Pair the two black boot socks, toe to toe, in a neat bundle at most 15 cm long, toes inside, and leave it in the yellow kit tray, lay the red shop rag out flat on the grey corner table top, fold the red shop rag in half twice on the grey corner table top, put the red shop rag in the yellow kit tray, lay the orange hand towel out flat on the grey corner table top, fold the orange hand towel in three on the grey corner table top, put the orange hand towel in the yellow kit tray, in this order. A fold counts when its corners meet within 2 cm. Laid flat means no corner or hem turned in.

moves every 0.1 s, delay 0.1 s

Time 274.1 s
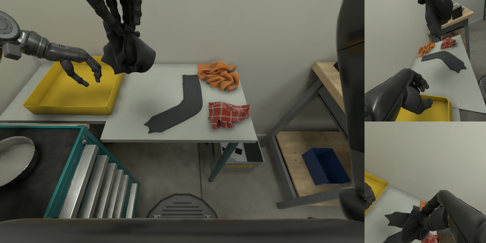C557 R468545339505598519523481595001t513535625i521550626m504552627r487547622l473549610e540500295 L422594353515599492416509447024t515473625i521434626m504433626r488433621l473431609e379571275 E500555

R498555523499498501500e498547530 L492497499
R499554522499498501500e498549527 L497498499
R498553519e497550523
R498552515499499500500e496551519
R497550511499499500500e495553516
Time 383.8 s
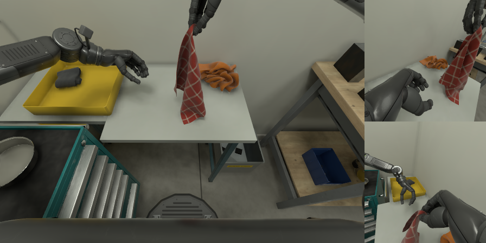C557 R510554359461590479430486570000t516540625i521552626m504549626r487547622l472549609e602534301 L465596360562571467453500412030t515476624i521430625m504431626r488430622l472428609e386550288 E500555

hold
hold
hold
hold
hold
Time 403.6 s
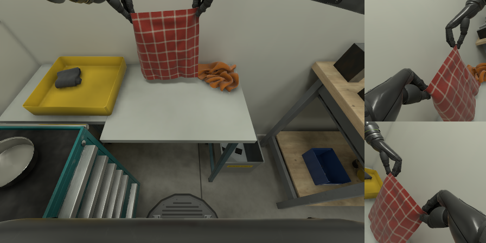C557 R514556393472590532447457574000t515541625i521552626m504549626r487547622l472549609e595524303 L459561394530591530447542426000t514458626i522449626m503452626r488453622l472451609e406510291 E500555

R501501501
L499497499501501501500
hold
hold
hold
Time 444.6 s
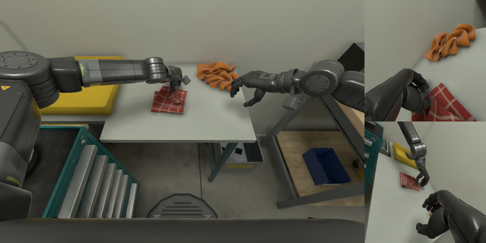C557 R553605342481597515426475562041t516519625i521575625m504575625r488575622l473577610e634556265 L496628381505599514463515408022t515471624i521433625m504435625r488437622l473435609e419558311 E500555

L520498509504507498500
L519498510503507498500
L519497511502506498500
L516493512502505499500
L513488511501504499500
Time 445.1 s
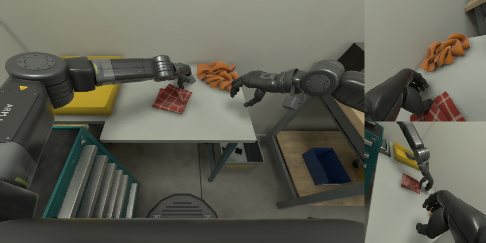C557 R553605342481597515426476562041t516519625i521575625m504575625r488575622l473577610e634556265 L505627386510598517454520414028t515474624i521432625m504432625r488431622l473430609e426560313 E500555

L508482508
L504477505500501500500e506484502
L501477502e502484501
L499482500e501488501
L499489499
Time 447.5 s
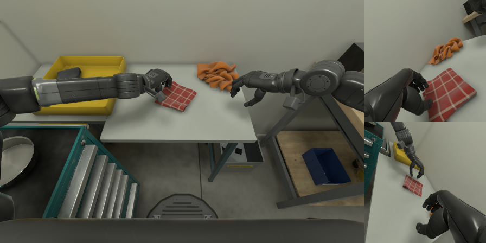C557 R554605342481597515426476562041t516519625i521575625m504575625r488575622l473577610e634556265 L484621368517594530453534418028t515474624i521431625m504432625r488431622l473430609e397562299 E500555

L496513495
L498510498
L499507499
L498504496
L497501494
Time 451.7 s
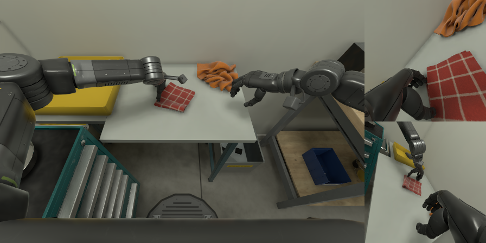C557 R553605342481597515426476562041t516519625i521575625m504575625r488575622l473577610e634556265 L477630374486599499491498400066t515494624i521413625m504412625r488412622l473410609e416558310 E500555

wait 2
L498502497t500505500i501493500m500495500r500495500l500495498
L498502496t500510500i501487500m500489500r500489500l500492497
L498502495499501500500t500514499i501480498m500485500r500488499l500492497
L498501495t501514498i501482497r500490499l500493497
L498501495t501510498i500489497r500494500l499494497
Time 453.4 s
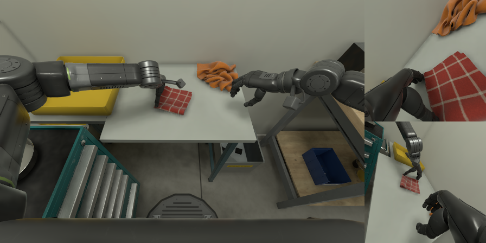C557 R554605342481597515426476562041t516519625i521575625m504575625r488575622l473577610e634556265 L476630370486599501488499401096t515511623i521402626m504397625r487396622l472399604e413559309 E500555

L499501498
Li500506501
hold
Li500504501
hold
Lt500495501i501502500m500503500r500502500l500503501
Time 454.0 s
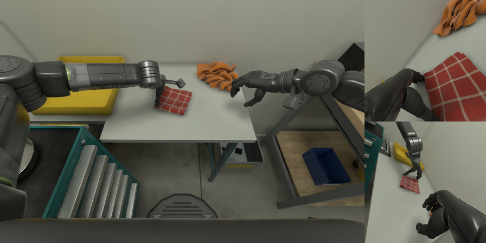C557 R553605342481597515426476562041t516519625i521575625m504575625r488575622l473577610e634556265 L476630370486599501488499401094t515510624i520406627m504397625r487396622l472399604e413559309 E500555

L498500498t500490501i501503499m500509500r500508500l500507503
L497497498t500487500i501505498m500512500r500511500l500505502
L497492498499501500500t500495501i500497499m500501500r500506500
L496487498499501499500t500485501i500504500m500504500r500506500l499500500
L496482496500502497500t501473499i500513500m500508500r500506500l500502501e490488496
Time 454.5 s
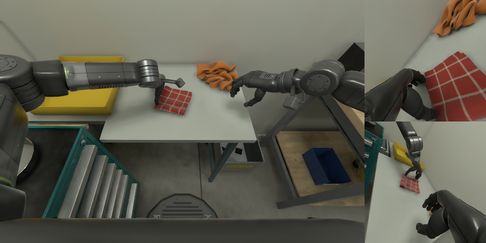C557 R553605342481597515426476562041t516519625i521575625m504575625r488575622l473577610e634556265 L476629369486599500488498401078t515499625i521407626m504405625r487406622l473409608e412558308 E500555

L495479492500503495500t501470497i500517500m500511500
L494478488500505492500t501479496i500512499m500509500r500504500l500501500
L494479487499505491500t499520500i500491499m500498500r500499500l500498499
L494483488499504492500
L496488492499503494500l500498500
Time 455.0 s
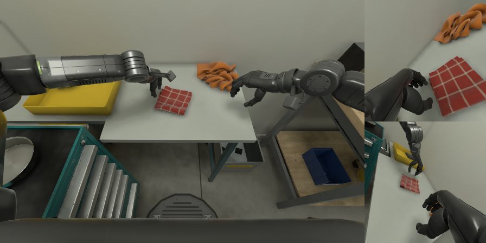C557 R554605342481597515426476562041t516519625i521575625m504575625r488575622l473577610e634556265 L474619365497600500481500402059t515487625i521414625m504412625r487411622l473410608e402553303 E500555

L498494495l500499500
L499497498500501499500
hold
hold
L506499500500500502500t500495500i500507500m500506500r500505500l500506501
L514500502500499504500t500489500i500512500m500511500r500511500l500511501
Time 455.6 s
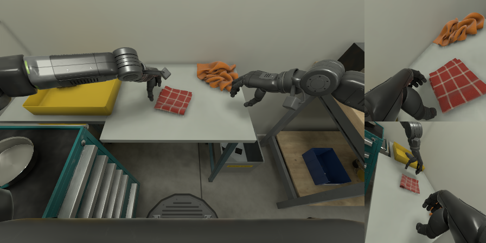C557 R554605342481597515426476562041t516519625i521575625m504575625r488575622l473577610e634556265 L473617364500600500479500402069t515495625i521411625m504411625r487410622l473409608e400553302 E500555

L527500504499498507500t500489500i500513500m500512500r500512500l500512500
L537501507499497510500t500490500i500512500m500512500r500512500l500510499e549495525
L546501508499497512500t500491500i500505500m500510500r500510500l500508500e560493526
L548502509499497513500t500492500i500504500m500505500r500506500
L545504507499498511500t500497500i500503500m500503500r500504500
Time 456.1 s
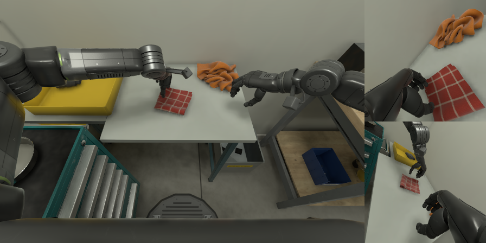C557 R554605342481597515426476562041t516519625i521575625m504575625r488575622l473577610e634556265 L486618367488599498483496402039t515482625i521428625m504427625r487427622l473425609e417552310 E500555

L540506506500498509500i500501500m500501500
L532509504t500494499i500503500m500503500
L525510503t500498500i500501500m500501500
L517509502t500494499i500503500m500502500
L511506501500500500500t500501500i500500501m500499500
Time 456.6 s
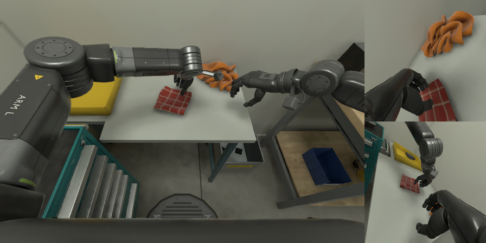C557 R553605342481597515426476562041t516519625i521575625m504575625r488575622l473577610e634556265 L504622370475597496486493401029t515475624i521431625m504431625r487430622l473428610e441554316 E500555

L505502500i500499500
Li500499500
hold
L499499499
hold
L499501500
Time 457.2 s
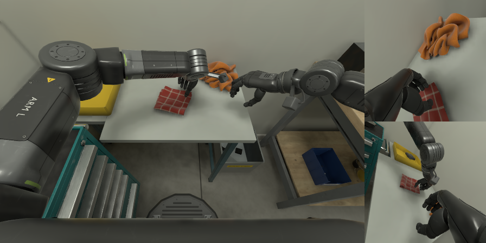C557 R553605342481597515426476562041t516519625i521575625m504575625r488575622l473577610e634556265 L507624370475597496486493401030t515475624i521430625m504430625r487430622l473428610e444556316 E500555

L499505500
L499510500e504503500
L500514500
L500513500
L500510499
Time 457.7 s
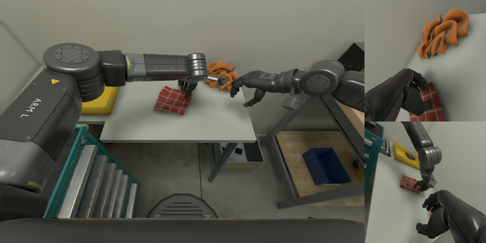C557 R553605342481597515426476562041t516519625i521575625m504575625r488575622l473577610e634556265 L507628371475597496486493401030t515475624i521430625m504430625r487430622l473428610e445557316 E500555

hold
L498503498
hold
hold
L499502500t500498500i501501500m500502500r500503500l500501500
L499502501498500501500t500496500i500504500m500505500r500506500l500504500
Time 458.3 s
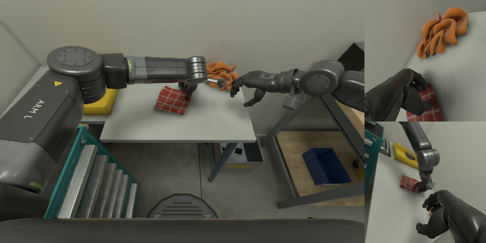C557 R553605343481597515426476562041t516519625i521575625m504575625r488575622l473577610e634556265 L507629371475597497486494401029t515475624i521432625m504430625r487431622l473428610e446558316 E500555

L499502501t500496500m500505500
L499502501498500500500t500496500i500503501m500505500r500504500l500505500
L499502501498500500500t500501500i500498501m500501500r500503500l500505500
L499502501497500500500t501490497i500503499m500503499r500504500l500507500
Lt502479493i500508497m500506497r500504500
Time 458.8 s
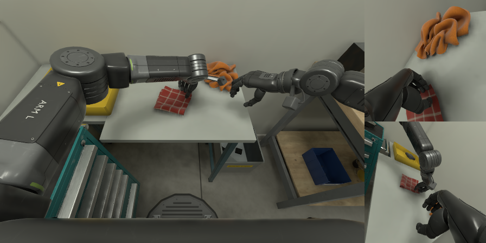C557 R553605342481597515426476562041t516519625i521575625m504575625r488575622l473577610e634556265 L507629373475597495486491401019t515471624i520437625m504436625r487438622l473435610e447559316 E500555

Lt502475491i500511496m500507497
Lt501483494i500508498
Lt501493498m500502500r500502500l500502500
L499500499t502498500i500503500
Lt502503502i500502500m500501501r500503500l500503500
Lt502505502i500501500m500500501r500503500l500503500
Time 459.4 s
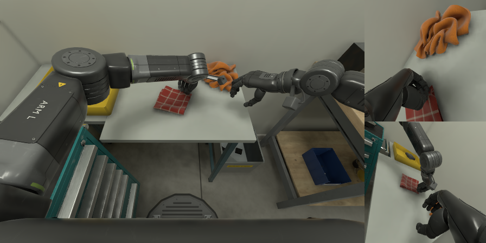C557 R553605342481597515426476562041t516519625i521575625m504575625r488575622l473577610e634556265 L507630373475597493487490401000t514453619i521444623m504443623r488442622l473440610e448559316 E500555

L499499499t501505502i500499501m500499501r500501500l500501500
L499497500t500509502i500495501m500495501r500496500l500496500
L499495502t500513503i500491502m500492501r500492500l500491500
L500495503t500514503i500490502m500492501r500490500l500491500
L500495503i500493501l500493500
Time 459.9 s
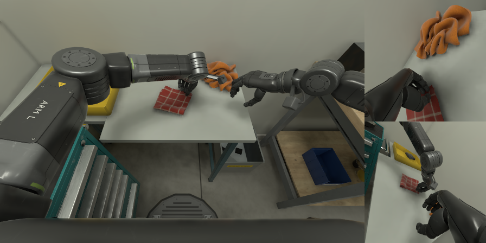C557 R553605342481597515426476562041t516519625i521575625m504575625r488575622l473577610e634556265 L507629373475597493486489401009t515463623i521440624m504439624r487440622l472438610e448559316 E500555

L500496503
L499496503
L500496503
hold
hold
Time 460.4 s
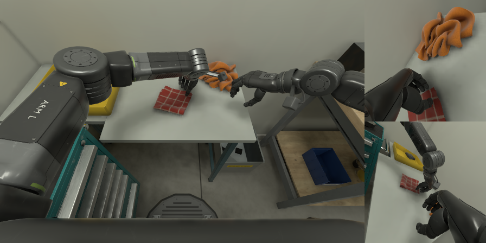C557 R553605342481597515426476562041t516519625i521575625m504575625r488575622l473577610e634556265 L508628375475596493486489402024t515473625i521433625m504434625r487433622l472431610e449559316 E500555

L499498500
hold
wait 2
L498496498
L497493498
L493487498501501499500
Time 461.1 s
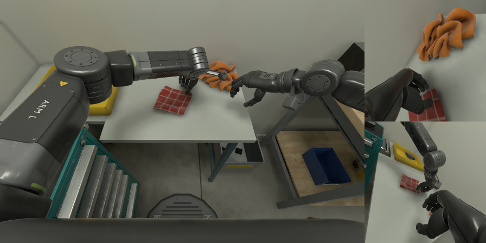C557 R553605342481597515426476562041t516519625i521575625m504575625r488575622l473577610e634556265 L508627376475597493486489402024t515473625i521433625m504434625r487433622l472431610e449558316 E500555

L488485497501501497500
L479484494501502495500
L470487491501502492500e454490497
L462489490502503490500e444492493
L459491489502504489500e440495488
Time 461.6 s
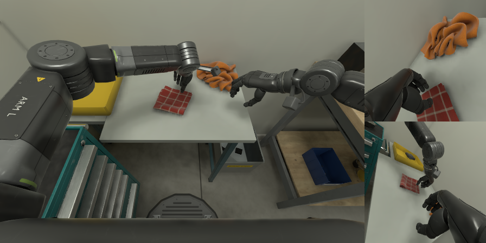C557 R553605342481597515426476562041t516519625i521575625m504575625r488575622l473577610e634556265 L501621374480598495484492402024t515473625i521433625m504434625r487433622l472431610e437555315 E500555

L460492488502504489500e442499484
L463492489501504489500
L471494491501503491500
L479495494501502494500
L489497496
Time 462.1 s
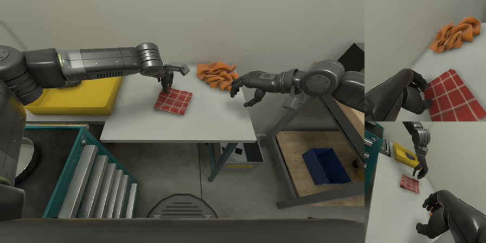C557 R553605342481597515426476562041t516519625i521575625m504575625r488575622l473577610e634556265 L485618370497600499477499403024t515473625i521433625m504434625r487433622l472431610e412554308 E500555

hold
hold
hold
hold
R492500500501498501500 L497501500499498501500t500505500i500496500m500495500r500495500l500495500
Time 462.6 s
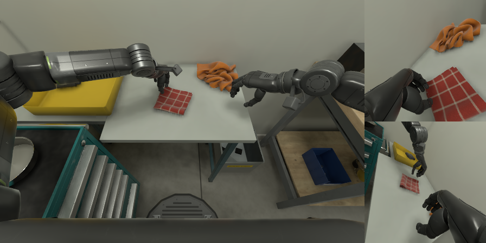C557 R553605342481597515426476562041t516519625i521575625m504575625r488575622l473577610e634556265 L482618369500600500476500403024t515473625i521433625m504434625r487433622l472431610e408554306 E500555

R483503502501496501500 L494504501498496503500t500510500i500490500m500489500r500490500l500489500
R470508506502493503500 L490509503497491507500t500512500i500488500m500488500r500490500l500488500
R460511508502490504500e485509530 L487512505497489509500r500491500
R452514510503487505500e480511536 L487512505497489510500m500496500
R449514510503486505500 L490509503497491508500
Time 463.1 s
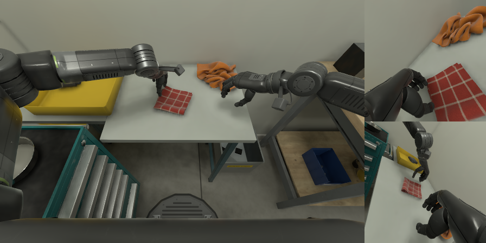C557 R544608345477596515422472555041t516519625i521575625m504575625r488575622l473577610e631559272 L479621370492600496486495401047t515484625i521422625m504422625r487423622l472419610e411554308 E500555

R447515510504486506500 L494505501498494505500
R447514510504487506500 L496501500
R449514510503488505500
R451513509503490504500
R456512508502493503500e469516525
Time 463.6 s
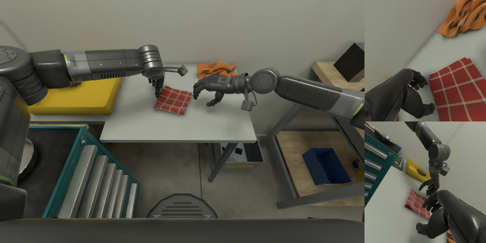C557 R519615349465593513414463535041t516519625i521575625m504575625r488575622l473577610e617568289 L476623371486599492495491400050t515486625i521421625m504421625r487420622l472418610e415555309 E500555

R460511507502496502500
R465510506501498501500
R469509504
R476507502
R483504501
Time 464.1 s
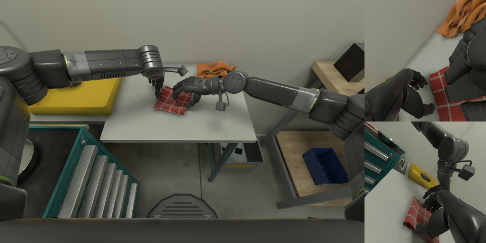C557 R501621353461591512413459528041t516519625i521575625m504575625r488575622l473577610e604575299 L476623371486599492495491401050t515486625i521421625m504421625r487420622l472418610e415555309 E500555

R492501500
hold
hold
R500499499
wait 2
L500499499
R500499499 L501499499
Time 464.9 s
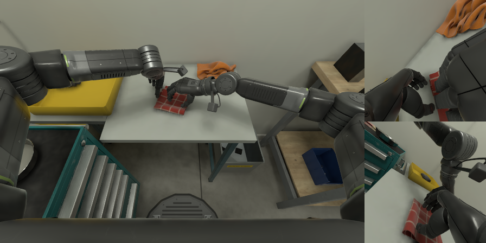C557 R496622354461591513413459528041t516519625i521574625m504575625r488575622l473577610e601575301 L476623371486599492495491401050t515486625i521421625m504421625r487420622l472418610e415555309 E500555

hold
hold
hold
R500502499 L499502499500499499500
R500505499 L497506499500498497500
R500508499 L495510499500497495500
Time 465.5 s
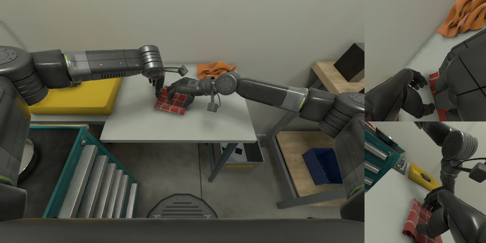C557 R496622354461591513413459528041t516519625i521575625m504575625r488575622l473577610e601575301 L476624371486599492495491400050t515486625i521421625m504421625r487420622l472418610e416555309 E500555

R499510499 L495512499500497495500
R499510499 L498511499500498496500
R499508499 L501509499e501503500
R500505499 L502506499
R500506498t499500500 L502505499
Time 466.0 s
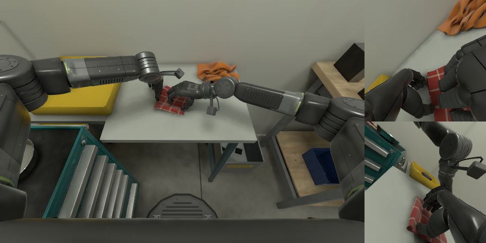C557 R496627354461591513413459528040t516520624i521574625m504575625r488575622l473577610e600579300 L476629371493599492498491400050t515486625i521421625m504421625r487420622l472418610e414558309 E500555

hold
Rt499497500 L500503499499500500500
Rt499496500 Li501499500
Rt499495500 L500502498
R500503499t499494501
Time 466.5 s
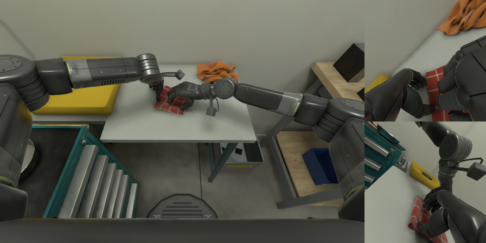C557 R496628354461591513413459528037t515523624i521575625m504575625r488575622l473577610e599579301 L476630372493599492498492400049t515486625i520422625m504421625r487420622l472418610e414559309 E500555

R500503499 Lt500505500i501493501m500495500r500495500l500495499
Rt499493501 L499502496500501500500t500508500i502489501m500492500r500492500l501495500
L499502495500502500500i502487501
Rt498492501 L498503495500503500500i501489500
L498503496500503500500i501492499l500498500
Rt499491501 L498503495500503500500l499497499
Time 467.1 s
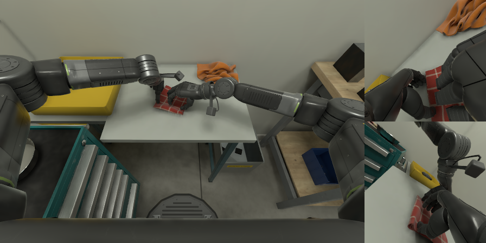C557 R496627354461591513413459528038t515522624i521575625m504575625r488575622l473577610e599579301 L476630370493600494496493400067t515493625i522410626m504413625r487412622l473413610e412559309 E500555

Lt500499500i500496500r500502500l499499500
Lt500494500i499503501m500502500r500504500l500503500
Rt498491501 Lt500490500i499507501m500503500
Rt498490501 Lt500487499i499509500m500504500
Lt500492499m500503500r500502500l500501500
